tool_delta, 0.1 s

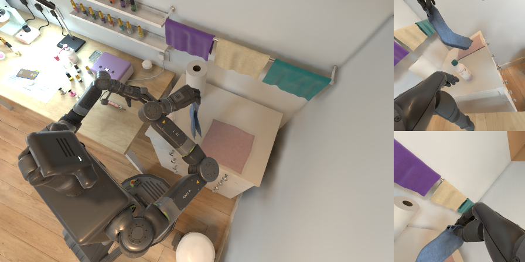R 22 739 489, 50 79 36, 64 -61 46, 0, tips 14 40 125, 20 54 126, 3 53 125, -12 47 122, -28 49 109. L -255 966 577, 18 98 -1, -98 18 6, 96, tips 15 12 123, 21 -106 124, 4 -106 125, -13 -107 122, -28 -104 102. Base. Camera 1397, 4 91 41, 100 -5 0

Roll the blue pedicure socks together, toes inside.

R500474486498500500501t504533484i500480491m501491496r500501500l500501500 L500500499500500500500 B500500500
